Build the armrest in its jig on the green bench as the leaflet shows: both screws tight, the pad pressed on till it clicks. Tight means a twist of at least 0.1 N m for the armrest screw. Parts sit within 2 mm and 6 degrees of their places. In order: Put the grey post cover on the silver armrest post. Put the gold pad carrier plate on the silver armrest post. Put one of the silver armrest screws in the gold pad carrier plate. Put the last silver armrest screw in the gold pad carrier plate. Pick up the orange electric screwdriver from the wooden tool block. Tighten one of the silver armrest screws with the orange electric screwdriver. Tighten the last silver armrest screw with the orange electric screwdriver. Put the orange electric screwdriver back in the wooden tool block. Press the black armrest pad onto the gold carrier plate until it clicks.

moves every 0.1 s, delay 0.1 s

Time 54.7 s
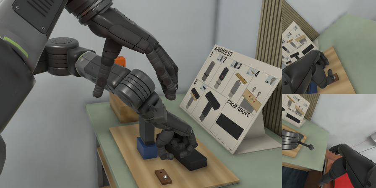C520 R495544377500600500600500507096t515488623i521606624m504606625r487607622l472604602e453533308 L521612427500600501405500467008t518469606i518437608m506456574r490459566l479461559e442556477

L486523516
L490519512500501500500
L495516505
L498515502e500505499
L499511500
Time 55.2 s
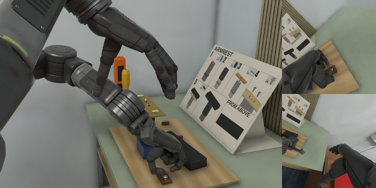C520 R495544377500600500600500507096t515488623i521606624m504606625r487607622l472604602e453532308 L516623432500600500404500471008t518469606i518437608m506456574r490459566l479461559e439560483

L500504499
hold
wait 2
L499498501
L498498502
hold
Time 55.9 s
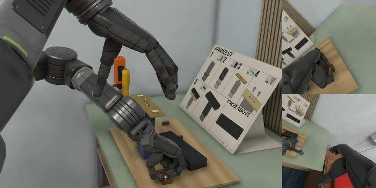C520 R495544377500600500600500507096t515488623i521606624m504606625r487607622l472604602e453532308 L516626432500600500404500471008t518469606i518437608m506456574r490459566l479461559e439561482

hold
hold
Lt500495500i501505500
L500499499
Li501505500
Lt500498500i500505500
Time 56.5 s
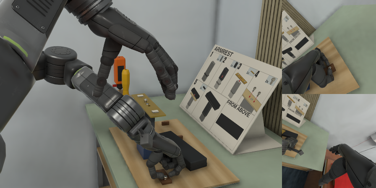C520 R495544377500600500600500507096t515488623i521606624m504606625r487607622l472604602e453532308 L516626433500600500404500470002t518465607i519441608m506456574r490459566l479461559e439561482

Lt500503500i500505500
Lt500502499i500501499
Lt500499498i500501498m500500499
Lt500496498i500502498m500500497r500500497l500500498
Lt500496499i500503499
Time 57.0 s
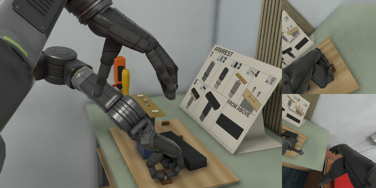C520 R495544377500600500600500507096t515488623i521606624m504606625r487607622l472604602e453532308 L516626433500600500404500470001t518466606i519445607m506456573r490459566l479461559e439561482

Li501504499m500500497r500500497l501500497
Lt501496498i501505498m500500497r500500497
Lm500500497l501499498
Lm500500497r500500497l500500498
hold
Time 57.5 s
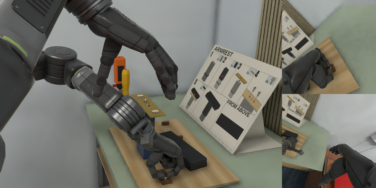C520 R495544377500600500600500507096t515488623i521606624m504606625r487607622l472604602e453532308 L516626433500600500404500470000t518466606i519445608m507456568r490459561l479460555e439561482

Lt500495498m500500497r500499497l500500498
hold
Lm500500497r499499498l500499498
hold
hold
L499496499m500499499r500499499l500499499
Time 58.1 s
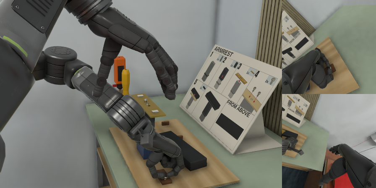C520 R495544377500600500600500507096t515488623i521606624m504606625r487607622l472604602e453532308 L516626433500600500404500470000t518466606i519445608m507456564r490459557l479460552e439561482

L499492499
L500488500
L499486499
L498484495
L497482490
